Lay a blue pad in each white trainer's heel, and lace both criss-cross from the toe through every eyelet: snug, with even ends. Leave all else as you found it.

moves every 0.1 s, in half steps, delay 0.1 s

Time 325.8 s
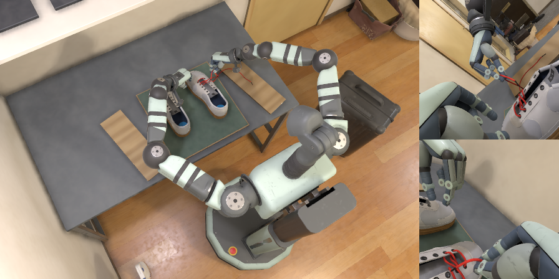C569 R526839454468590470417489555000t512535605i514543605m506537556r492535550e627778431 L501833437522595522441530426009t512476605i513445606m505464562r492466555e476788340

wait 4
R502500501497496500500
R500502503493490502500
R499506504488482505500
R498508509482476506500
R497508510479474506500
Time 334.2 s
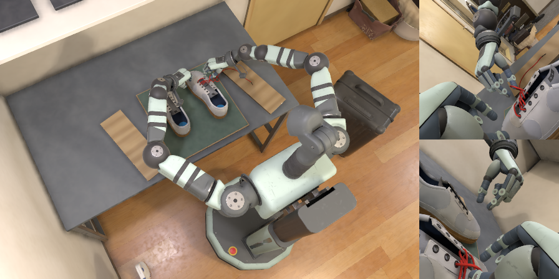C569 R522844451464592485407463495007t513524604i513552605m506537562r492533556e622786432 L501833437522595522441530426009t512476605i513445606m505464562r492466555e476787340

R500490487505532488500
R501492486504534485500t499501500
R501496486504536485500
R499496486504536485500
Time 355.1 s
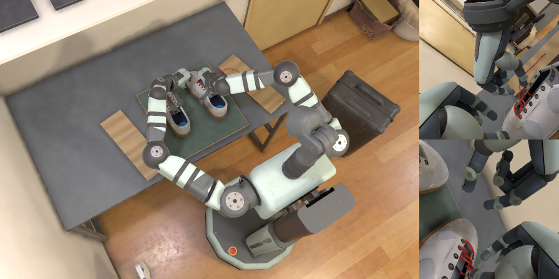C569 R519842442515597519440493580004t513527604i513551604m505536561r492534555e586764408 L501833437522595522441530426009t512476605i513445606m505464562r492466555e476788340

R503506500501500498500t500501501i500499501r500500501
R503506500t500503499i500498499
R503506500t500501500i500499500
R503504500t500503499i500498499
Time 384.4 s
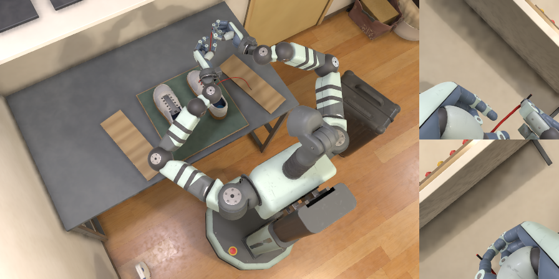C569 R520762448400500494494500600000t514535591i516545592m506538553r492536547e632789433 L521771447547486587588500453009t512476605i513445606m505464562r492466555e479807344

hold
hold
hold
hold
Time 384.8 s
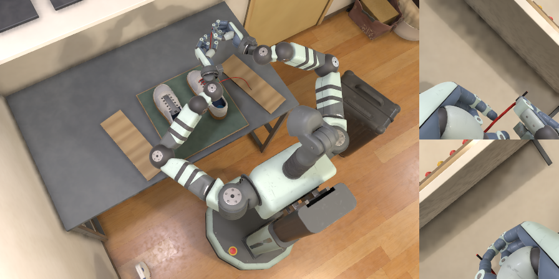C569 R520762448400500494494500600000t514535591i516545592m506538553r492536547e632789433 L522770448547486587588500453009t512476605i513445606m505464562r492466555e479807345

L500498497
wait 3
Lt500495500i500505500
Lt500494500i500506500
Lt500494500i500507500
Lt500495500i501507500
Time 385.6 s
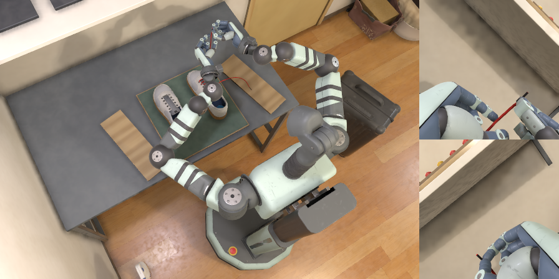C569 R520762448400500494494500600000t514535591i516545592m506538553r492536547e632789433 L522770448547486587588500453004t512473605i513449606m505464562r492466555e479807345

Lt500495500i501507500
Lt500495500i501506499
Lt500495500i501505499
Lt500494500i501505499
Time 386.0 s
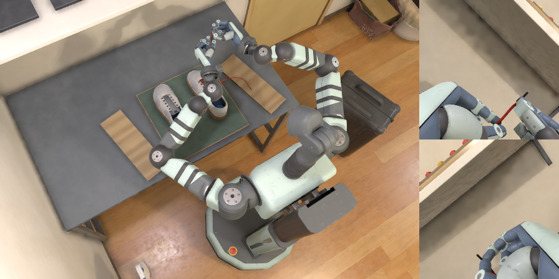C569 R520762448400500494494500600000t514535591i516545592m506538553r492536547e632789433 L522770448547486587588500453000t512467605i514456606m505464562r492466555e479807345

Lt500494499i501505498
Lt500493499i500503499
Lt501491497i501507498m500500499r500500499
Lt501490497i501508498m500500497r500500497
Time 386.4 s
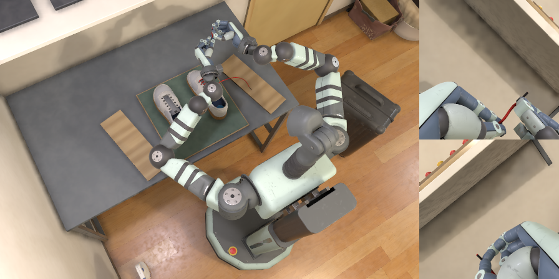C569 R520762448400500494494500600000t514535591i516545592m506538553r492536547e632789433 L522770448547486587588500453000t512466606i514458605m505464562r492466555e479807345

Lt501489497i501509497
Lm500500497
Lm500500497r500500498
hold
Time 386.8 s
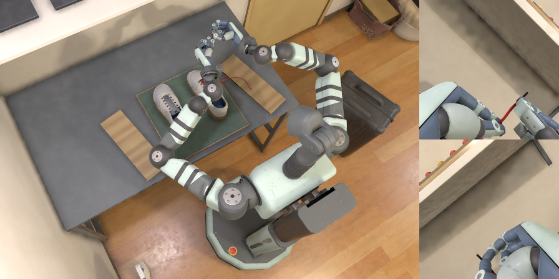C569 R520762448400500494494500600000t514535591i516545592m506538553r492536547e632789433 L522770448547486587588500453000t512465606i514458605m505463559r492466553e479807345

Lm500500498r500499498
hold
Lm500500499
Lr500499499
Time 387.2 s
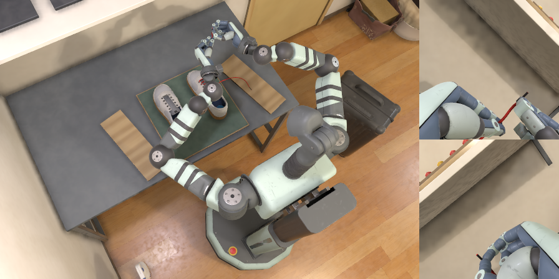C569 R520762448400500494494500600000t514535591i516545592m506538553r492536547e632789433 L522770448547486587588500453000t512465606i514458605m505463557r492466550e479807345

hold
hold
hold
hold
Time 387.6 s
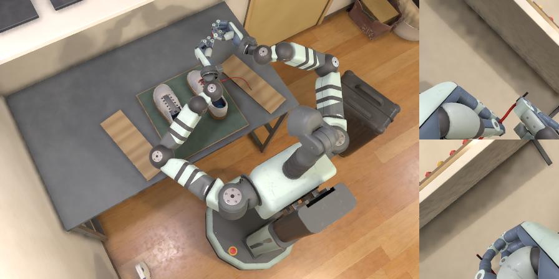C569 R520762448400500494494500600000t514535591i516545592m506538553r492536547e632789433 L522770448547486587588500453000t512465606i514458605m505463556r492465550e479807345

Rt501506497i501495499
Rt500497506i498506509m500500501r500500501
Rt500479513i497526514m500499504r500499503
Rt498463513i497541510m500498507r500499504
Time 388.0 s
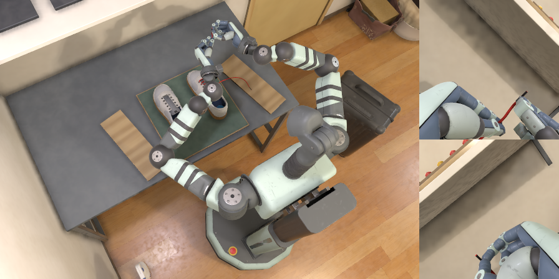C569 R520762448400500494494500600000t515535592i516545595m506538553r492536547e632789433 L522770448547486587588500453000t512465606i514458605m505463556r492465549e479807345

Rt499463507m500500505r500497506
Rt499473500m500500505r500498506
Rt499486498i500508498m500501504
Rt499493498m500500503
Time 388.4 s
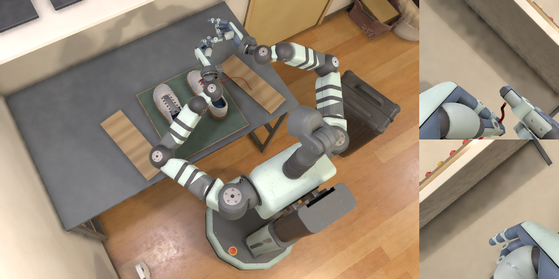C569 R520762448400500494494500600051t513497605i513585605m506537560r492533553e632789433 L522770448547486587588500453000t512465606i514458605m505463556r492465549e479807345

hold
Rt500502501
R513498497t500507501i500497501 L494500498500500503500
R527498499t500510501i500493501 L481504498498502506500
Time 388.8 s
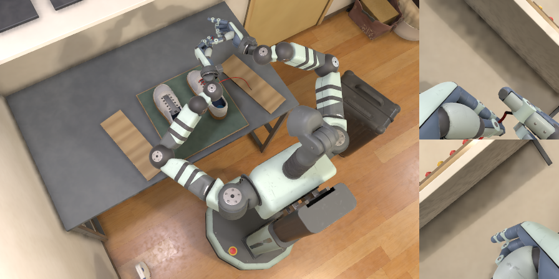C569 R520762448400500494494500600060t512490603i512589604m506537562r492533555e632789433 L522770448547486587588500453000t512465606i514458605m505463556r492465549e479807345

R543506504504496498500t500512500i500490501 L459512500494504511500
R553518508512490495500t500511500i500490501 L433518502487506515500e480498465
R551530514520484491500t500511500i500490500 L414524504485506521500e478494458
R537536518526478488500t500511500i500489500e556534492 L407528503484508523500e478488458
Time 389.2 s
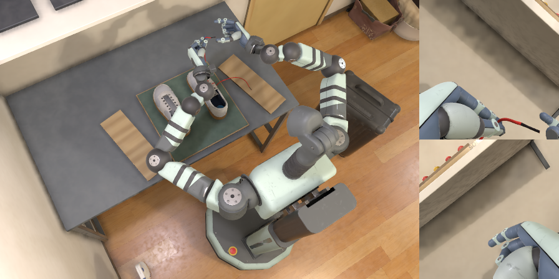C569 R528764449400502491491496599041t513504604i512579605m506537562r492533555e641790432 L514773449550494587587504450000t512465606i514458605m505463556r492465549e476806340

R526542519530476486500t500512500i500489500 L404534503482508524500e479484462
R522542518530476486500t500511500i500489500 L405534502481508526500e486484473
R523540516530476486500t500508500i500489500 L416534501480508527500
R523540516530476486500t500507500i500489500 L437538497480510527500
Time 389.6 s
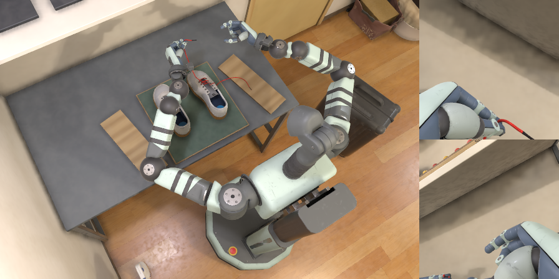C569 R534772453404515477474478594022t512517605i512566605m506537562r492533555e652796430 L494780450554513583582513445000t512465606i514458605m505463556r492465549e472803332

R523540516530476486500t500501499i500495499m500500499 L457542496480510527500
R523540516529478487500t501507498i501492498m500500498r500501498 L474544494480510527500
R520540514530476486500t500501500i500498500m499500500r500501500 L484548494479508529500
R517542514530476486500t500499500i500500501m500500501r500500501 L491546492480508527500
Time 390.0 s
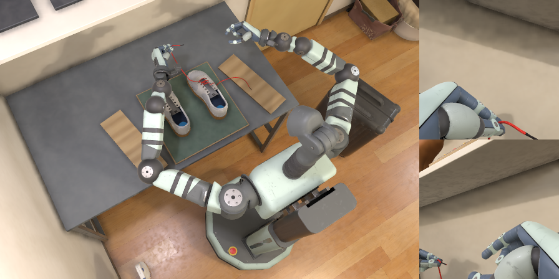C569 R539781456411531467456463582011t513523604i513555605m506537562r492534555e656798429 L484790450554535576575520437000t512465606i514458605m505463556r492465549e471800330

R515542513530476486500t500502500i500497500m499500500r500500501 L496550492479510529500
R512542510530478486500t500501500i500499500m500500501 L500548490480510530500
R509542508530476486500t500502500i500497499m500501500 L502550491480510530500
R506542505530476486500t500506499i501494498m500500498r500500498 L502548491480510527500
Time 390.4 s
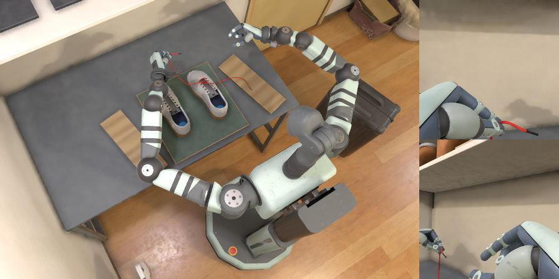C569 R542791459421548461440453564007t513525604i513553605m505537562r492534555e656797429 L482801448549556566566526429000t512465606i514458605m505463556r492465549e471797330

R502542504530478486500t500499500i500501500m500500501r500500501 L502550491480510527500e504496517
R500546503530478486500t500498501m500500501r500500501 L502548491480510527500e507498516
R497546500528476485500 L505550491480508527500
R494548498528476485500 L510550490479508529500
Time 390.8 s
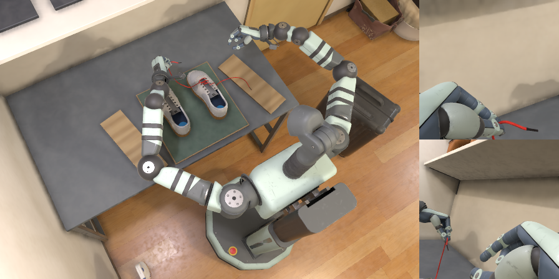C569 R543801461433563461426448542006t513526604i513552605m505537562r492534555e652794430 L482812447540574554555528421000t512465606i514457605m505463556r492465549e471795332

R490544497530478486500 L520546491480510530500
R487548494530478486500 L530546489481510529500
R484548492530476486500 L544542487481508526500
R482548490530476486500 L553538486482508524500
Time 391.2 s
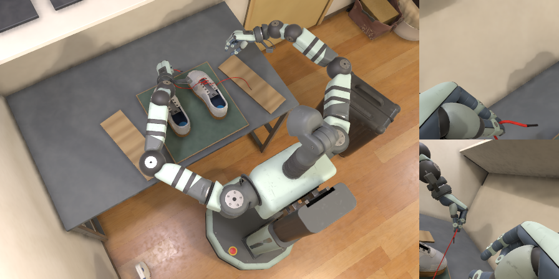C569 R542812461447578465415450518009t513524605i513553605m505537563r492534556e645791432 L486823445526587541544527414000t512465606i514457605m505463556r492465549e473793335

R479548491530478486500 L560530487485508521500
R479548491530478486500 L563528487488506518500
R480548489530478486500 L566526487488506518500e520500535
R482548490529478487500 L563524487488506518500
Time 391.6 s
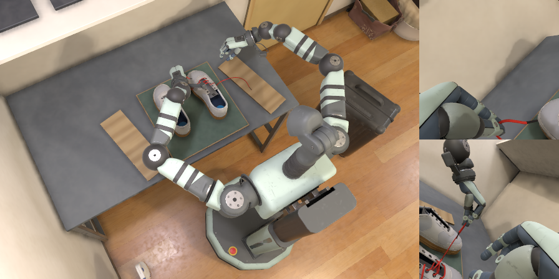C569 R538823460461589475409458494009t513524605i513553605m505537563r492534556e635787432 L497831442513595530536523410000t512465606i514457605m505463556r492465549e476791340

R485540490525482489500 L556520489490506515500
R489528494518488491500 L542516490491504511500
R494514495509494495500 L526508493495502506500
hold
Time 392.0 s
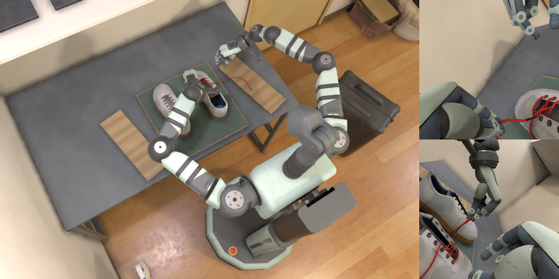C569 R535831459471595487408468475009t513524605i513553605m505537563r492534556e628784432 L507836440503597522530520407000t512465606i514457605m505463556r492465549e480790347

hold
hold
hold
hold
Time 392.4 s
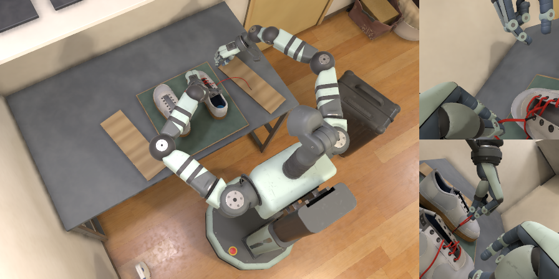C569 R534832459472595488408470474009t513524605i513553605m505537563r492534556e627784432 L509836440503598521530520406000t512465606i514457605m505463556r492465549e481790348

hold
hold
L501500498500504500500
L500500500500510500500
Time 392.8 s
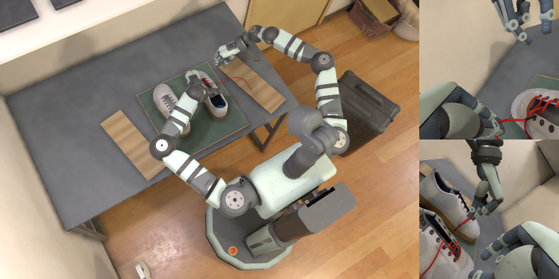C569 R534832459472595488408470474009t513524605i513553605m505537563r492534556e627784432 L509836440503598521530520406000t512465606i514457605m505463556r492465549e481790348

L496500502500518500500
L495498503500524500500
L496498505500530500500
L495498506500532500500
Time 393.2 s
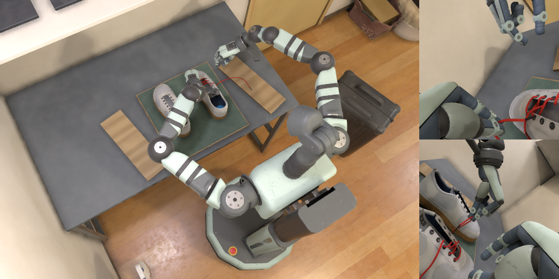C569 R534832459472595488408469474009t513524605i513553605m505537563r492534556e627784432 L508836440505598521518520404000t512465606i514457605m505463556r492465549e479791346

L495500506500530500500
L498502506500524500500
L500508503500516500500
L501510498
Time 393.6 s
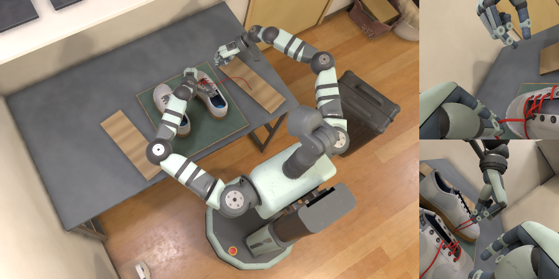C569 R534832459472595488408470474009t513524605i513553605m505537563r492534556e627784432 L507836442509598520498520402000t512465606i514457605m505463556r492465549e478791344

L500508497
L500502497e502510504
Le502510504
hold
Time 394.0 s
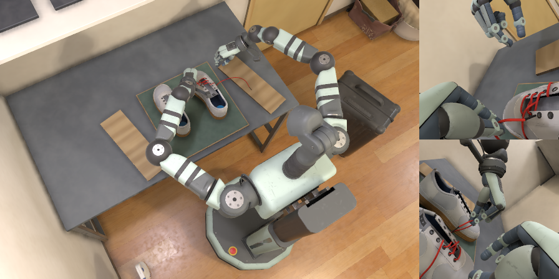C569 R534832459472595488408469474009t513524605i513553605m505537563r492534556e627784432 L507838442509598519495520402000t512465606i514457605m505463556r492465549e478793344

hold
hold
hold
hold
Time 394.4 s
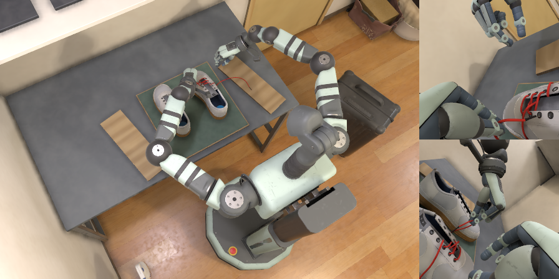C569 R534832459472595488408470474009t513524605i513553605m505537563r492534556e627784432 L507838442509598519495520402000t512465606i514457605m505463556r492465549e478793344

hold
hold
hold
hold
hold
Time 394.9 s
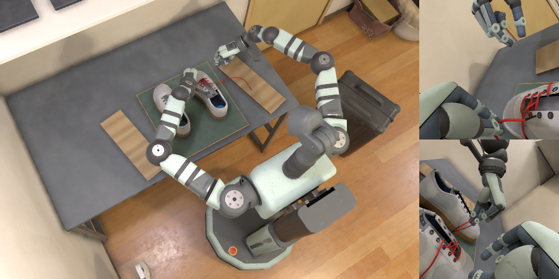C569 R534832459472595488408470474009t513524605i513553605m505537563r492534556e627784432 L507838442509598519495520402000t512465606i514457605m505463556r492465549e478793344

L503502497
L504506498
hold
L503502500
L504502498
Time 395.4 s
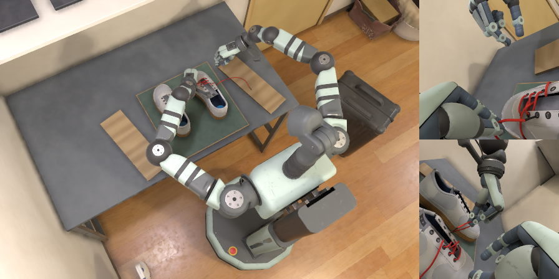C569 R534832459472595488408470474009t513524605i513553605m505537563r492534556e627784432 L508839442509598519495520402000t512465606i514457605m505463556r492465549e478794344

hold
L504502498
L506504499
L507506498
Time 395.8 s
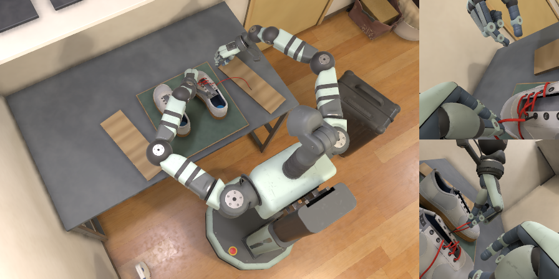C569 R534832459472595488408470474009t513524605i513553605m505537563r492534556e627784432 L509840443509598519495520402000t512465606i514457605m505463556r492465549e478794344

L507506498
hold
hold
hold
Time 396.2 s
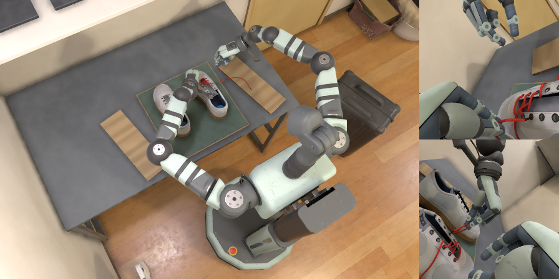C569 R534832459472595488408470474009t513524605i513553605m505537563r492534556e627784432 L509841443509598519495520402000t512465606i514457605m505463556r492465549e478795345

hold
L500502497504500495500
L498508496506500492500
L494516495510500488500
L494518495513500485500
L495520496514500486500
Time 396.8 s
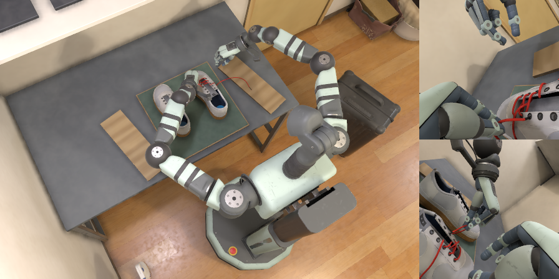C569 R535832459472595488408469474009t513524605i513553605m505537563r492534556e627784432 L509843443514596523496524403000t512465606i514457605m505463556r492465549e477798342

L500518497512500489500
L507512498506500492500
L514506499
L514502496501494496500
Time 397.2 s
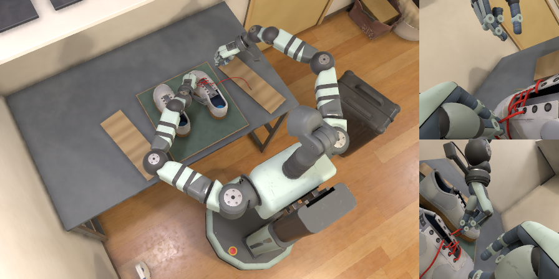C569 R534832459472595488408470474009t513524605i513553605m505537563r492534556e627784432 L509846442522593530499531405000t512465606i514457605m505463556r492465549e475803338

L511502493499488494500
L506502492496480492500
L505500491495474488500e503512503
Re492508501 L503500490493468486500
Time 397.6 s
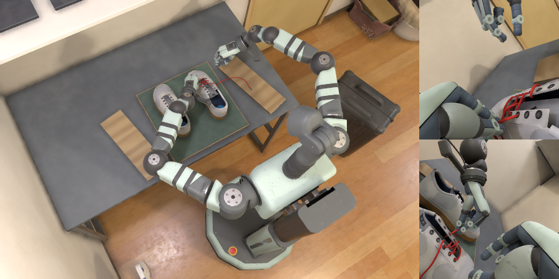C569 R534832459472595488408470474009t513524605i513553605m505537563r492534556e627784432 L511847442524592531507530405000t512465606i514457605m505463556r492465549e475804338

L503500487492466488500
L505498488490466490500
L503496490491468492500
L502498491493476496500
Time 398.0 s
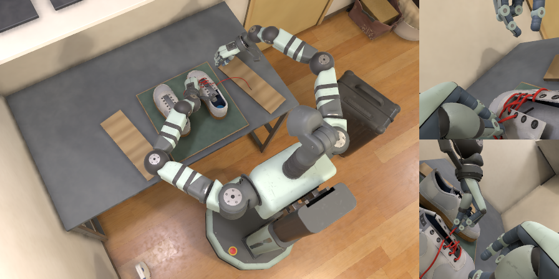C569 R534832459472595488408470474009t513524605i513553605m505537563r492534556e627785432 L512847440525592531532522408000t512465606i514457605m505463556r492465549e476805339

L502498494497486497500
L500498497498492499500
hold
hold
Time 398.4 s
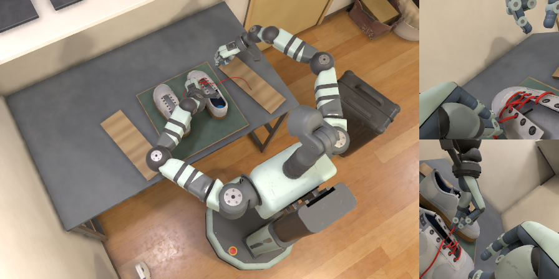C569 R534832459472595488408470474009t513524605i513553605m505537563r492534556e627785432 L512847439524592531544518412000t512465606i514457605m505463556r492465549e477804342

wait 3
Lt501492497i501507497
Lt501499499i500501499m500500502r500501503
Lt501506499i499493500m500500505r500501504
Lt501509499i499490500m500500505r500501505
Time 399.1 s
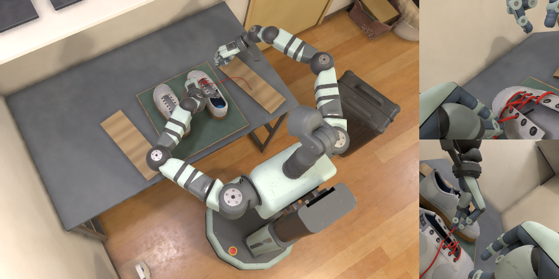C569 R534832459472595488408470474009t513524605i513553605m505537563r492534556e627785432 L512847439523592531544518412000t512465605i514457605m505463557r492465550e477804342

Lt501509499i499490500m500500504
Li499495500
Lt500502500r500500501
hold
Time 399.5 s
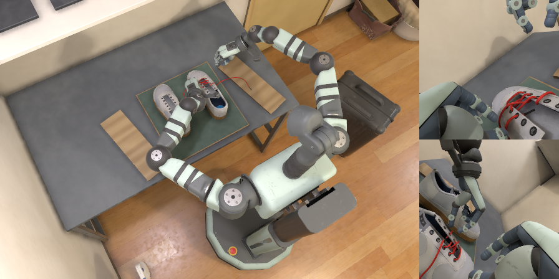C569 R534832459472595488408470474009t513524605i513553605m505537563r492534556e627785432 L512847439523592531544518412005t513473604i513448605m505463562r492466555e477804342

L501494496
L499488494
L499478494
L499474494499500502500
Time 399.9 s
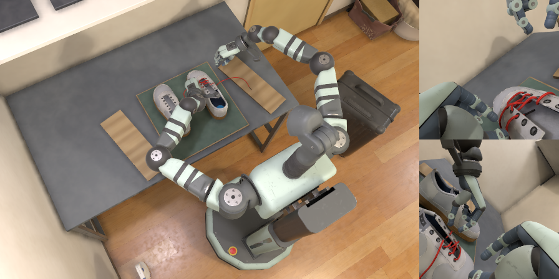C569 R534832459472595488408470474009t513524605i513553605m505537563r492534556e627785432 L512846439523592530544518412006t513474604i513448605m505463562r492466555e477803342

L504474498495498506500
L513480503490496512500
L524484509483494520500
L529490511480492525500
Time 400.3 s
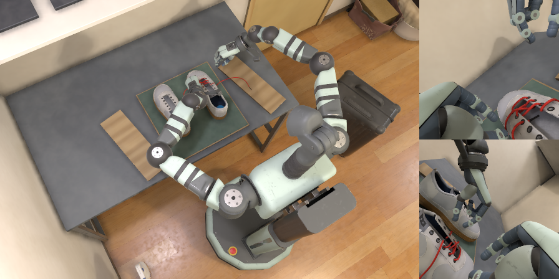C569 R534832459472595488408470474009t513524605i513553605m505537563r492534556e627785432 L512842439519594527545517412005t513474605i513448605m505463562r492466555e479799345

L534492512477490525500
L532494511476490526500e582452573
L531494513477490528500e592448568
L529494511478492526500e594454559
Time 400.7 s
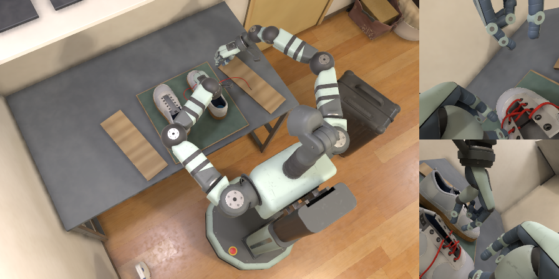C569 R535832459472595488408470474009t513524605i513553605m505537563r492534556e627785432 L518841441501599512548510413005t513474605i513448605m505463562r492466555e492790360

L524500509483494520500e581464543
L515506504489496514500e556478526
L506510499
L500504497499498502500
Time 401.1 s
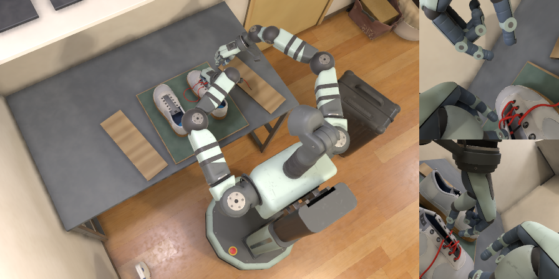C569 R535832459472595488408469474009t513524605i513553605m505537563r492534556e627785432 L523842443485599500551507414005t513474605i513448605m505463562r492466555e508782369

L498502496
hold
hold
L503500497496502505500t500497500i500502500
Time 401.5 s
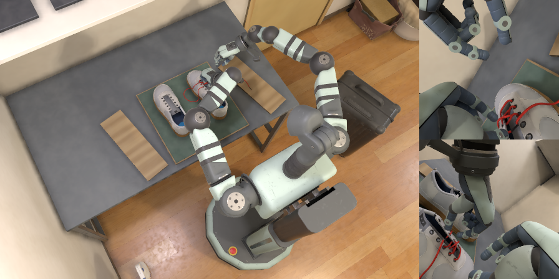C569 R534832459472595488408469474009t513524605i513553605m505537563r492534556e626785432 L522842443485599499551507415005t513474605i513448605m505463562r492466555e510782370

L504504498494502511500t500496499i500503499e526492509
L507508498489504517500t500498500i500500501
L508512496485506524500i500499500e562492523
L508514496481506529500t500496499i500504499m500500499r500500499e575496523
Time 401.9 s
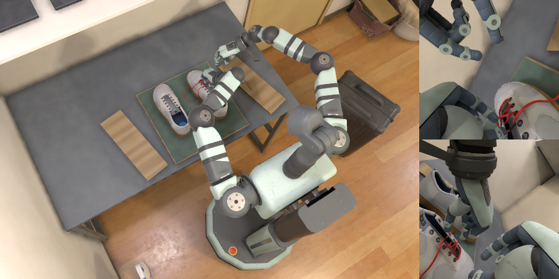C569 R535832459472595488408469474009t513524605i513553605m505537563r492534556e627785432 L523844443478597495549507413002t513471604i513450605m505463562r492466555e514780371

L508514499481506529500t500500501i500502500m500500501r500501500e579502521
L504516498487504523500t500497499i500504499m500500499r500500499e563508515
L500516497490504515500t501496499i501504499m500500497r500500498e544508510
L495514496t500501500i500499500m500499500r500500501e522506505
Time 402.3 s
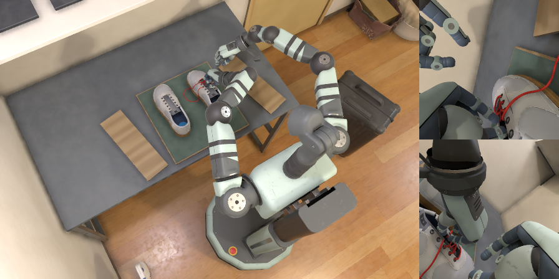C569 R535832459472595488408469474009t513524605i513553605m505537563r492534556e627785432 L524847442459590485545505411000t513470604i513451605m505463562r492466555e529780375

L491512498m500500501e509508505
L490508502502500501500e507508504
L491506505e510506503
L493508502t500501500
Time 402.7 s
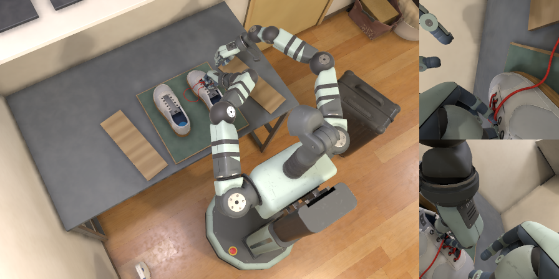C569 R534832459472595488408469474009t513524605i513553605m505537563r492534556e626785432 L523850443456588483544504410000t513470604i513451605m505463562r492467556e531781375

L493510496
L494512492
L494512492
Lt500501500
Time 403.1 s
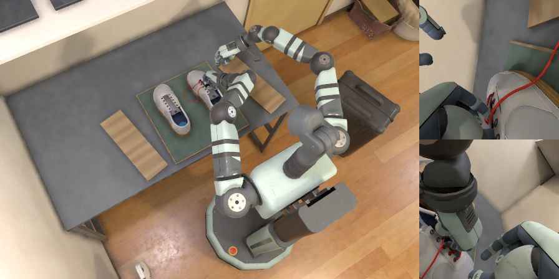C569 R535832459472595488408469474009t513524605i513553605m505537563r492534556e626785432 L521852443456588483544505410001t512471604i513451605m505463562r492466556e531781376

hold
hold
hold
hold
